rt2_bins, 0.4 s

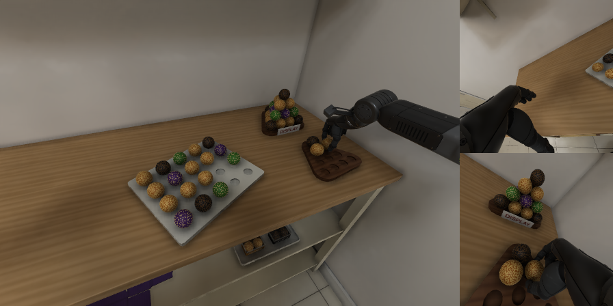R 596 -518 43, 0 0 -100, 97 -26 0, 25, tips 15 19 124, 15 72 126, 6 45 63, -10 43 56, -22 42 51. L 318 281 243, 0 0 -100, -88 -48 0, 96, tips 15 12 123, 21 -106 124, 4 -106 125, -13 -107 122, -28 -104 102. Base. Head -15 33. Camera 139 -23 450, 74 -21 -63, -25 -97 3

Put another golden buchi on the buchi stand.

0 129 130 122 128 128 128 183 127 120 129 127 135 129 128 128 128 128 128 128 128 128 128 128 128 128 128 128 128 0 128 128 128 128 128 128 128 128 128 128 128 128 128 128 128 128 128 128 128 128
